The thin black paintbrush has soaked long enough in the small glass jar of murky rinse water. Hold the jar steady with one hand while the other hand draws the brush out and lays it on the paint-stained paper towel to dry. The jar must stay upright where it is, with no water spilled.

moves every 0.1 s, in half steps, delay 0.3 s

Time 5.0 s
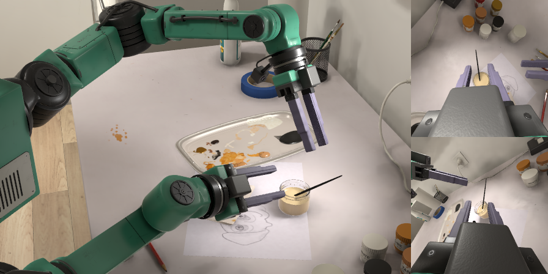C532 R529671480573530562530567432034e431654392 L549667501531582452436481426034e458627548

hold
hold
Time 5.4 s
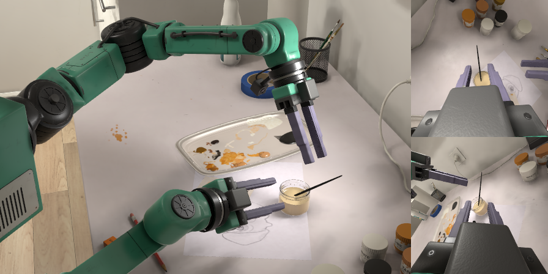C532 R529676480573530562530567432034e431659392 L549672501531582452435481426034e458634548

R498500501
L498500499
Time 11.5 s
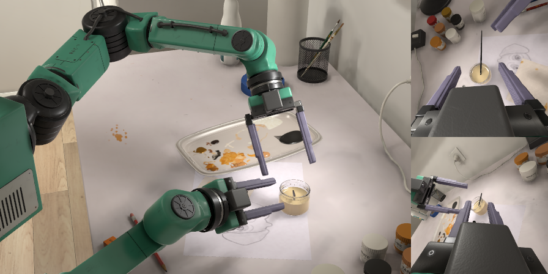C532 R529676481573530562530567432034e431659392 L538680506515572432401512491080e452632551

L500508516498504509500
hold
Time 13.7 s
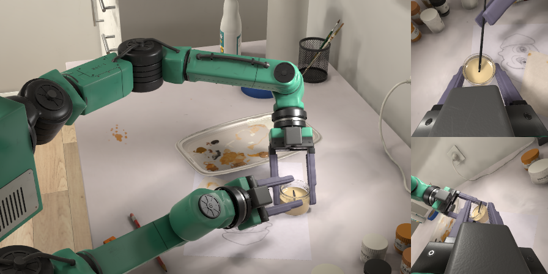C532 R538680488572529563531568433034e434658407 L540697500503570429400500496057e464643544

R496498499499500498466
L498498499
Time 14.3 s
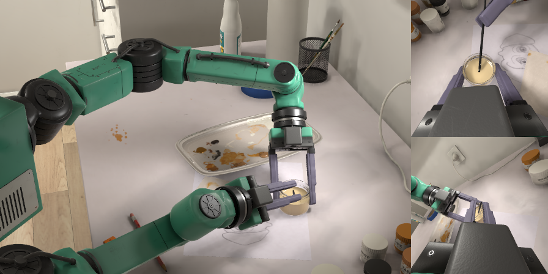C532 R538680488572529563531567433002e434658407 L540697500503570429400500496058e465643544

hold
R495492495500500500507
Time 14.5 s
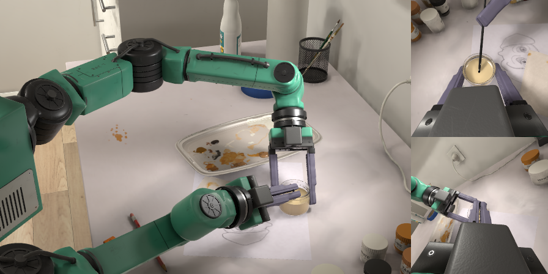C532 R538680488572529563531567433002e434658407 L540697500503570429400500496058e465643544

R494484487
R493474475
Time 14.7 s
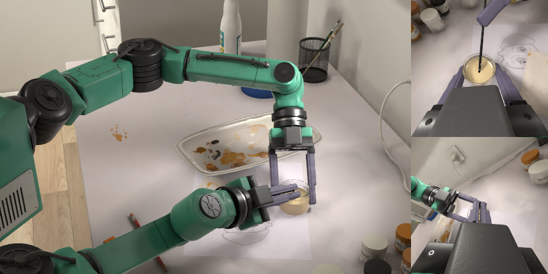C532 R538680488572529563531567433002e434658407 L540697500503570429400500496058e465643544

R491466469
R490460463
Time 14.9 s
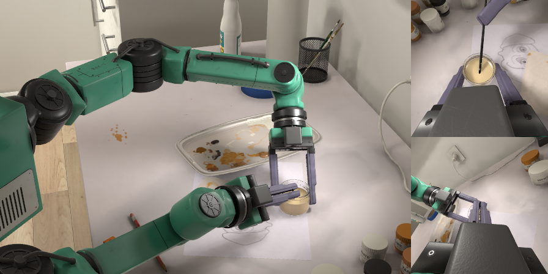C532 R538679487572529563531567433002e434657405 L540697500503570429400500496058e465643544

R489456461
R490458463
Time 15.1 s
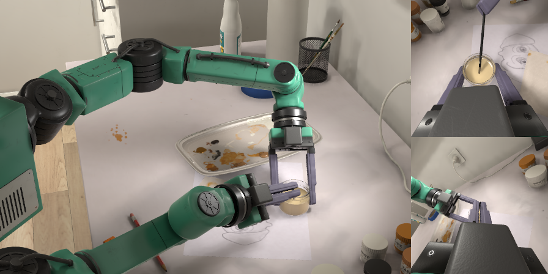C532 R537674483572529563531567433003e435655401 L540697500503570429400500496058e465643544

R490462465
R492472473
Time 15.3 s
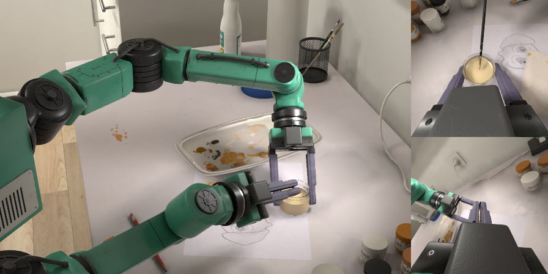C532 R536671479572529563531567433003e434651396 L540697500503570429400500496058e465643544

R493480483
hold
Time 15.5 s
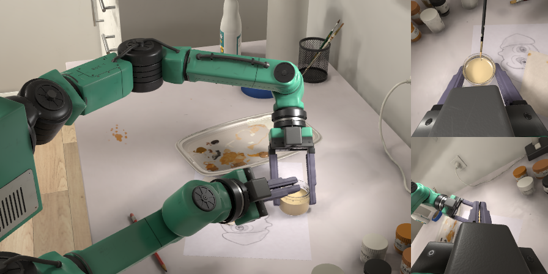C532 R536666475572529563531567433003e434648392 L540697500503570429400500496058e465643544

R497496497
hold
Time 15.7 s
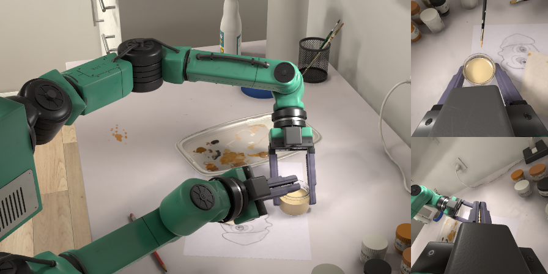C532 R535665474572529563531567433003e433646390 L540697500503570429400500496058e465643544

hold
R494500500503502503500
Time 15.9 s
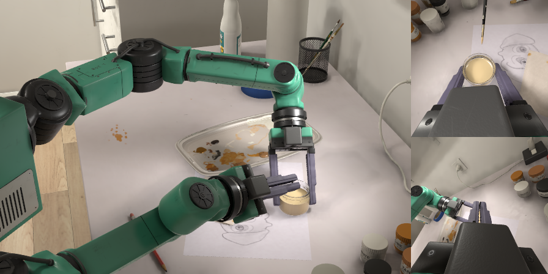C532 R535664474572529563531567433003e433646390 L540697500503570429400500496058e465643544

R487502499505504509500
R481506499507508517500e501488496
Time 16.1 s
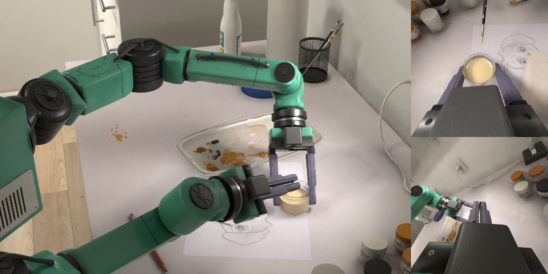C532 R535664473572529563531567433003e433646390 L540697500503570429400500496058e465643544

R475510499511512524500e498488492
R470512498514514529500e497490490
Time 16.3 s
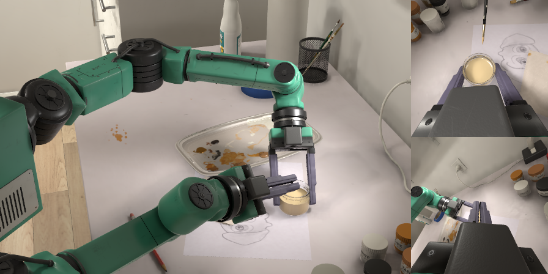C532 R534665474572530562528569434003e433646389 L540697500503570429400500496058e465643544

R468512497515514531500e500492492
R468512498513514530500e500492494
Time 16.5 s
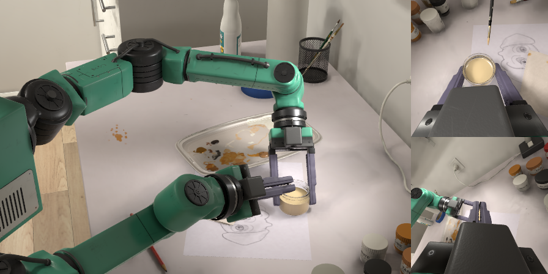C532 R532666473572534560519574435003e433645388 L540697500503570429400500496058e465643544

R468512498513514530500e498492494
R468512498514514529500e500490494
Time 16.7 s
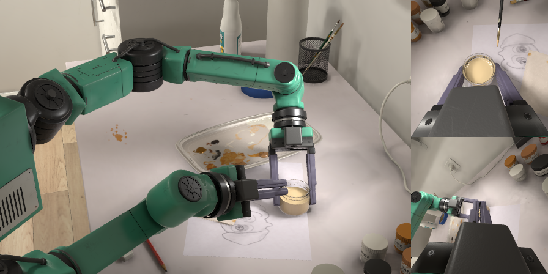C532 R529668473571539559507579439003e432644387 L540697500503570429400500496058e465643544

R468512498515514531500e501492496
R468514498513514532500e499496498
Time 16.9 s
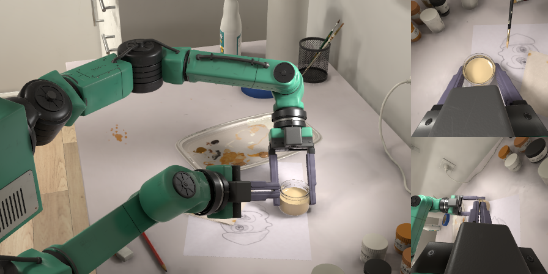C532 R526669473569544557495582443003e432644386 L540697500503570429400500496058e465644544

R468512498513514530500e497500497
R466510499514516529500e501496496
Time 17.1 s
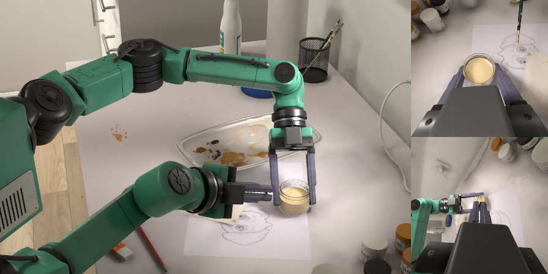C532 R523671473567549556482584448003e431643385 L540697500503570429400500496058e465643544

R466512499515516531500
R468512498515514531500
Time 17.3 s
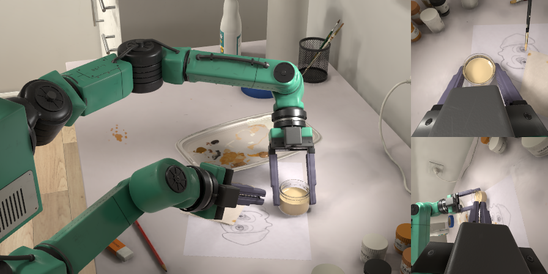C532 R519672473564555555467583455003e431643384 L540697500503570429400500496058e465643544

R469512500514514529500
R471514506513514530500
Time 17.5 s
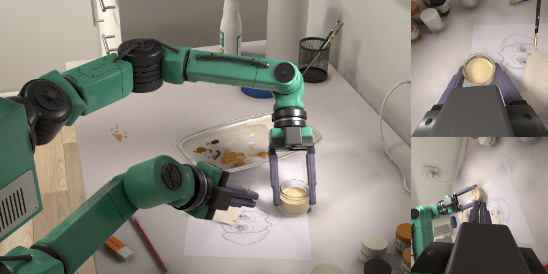C532 R515674473560559554455581462003e431642384 L540697500503570429400500496058e465643544

R475514513513514530500
R480516518514514529500
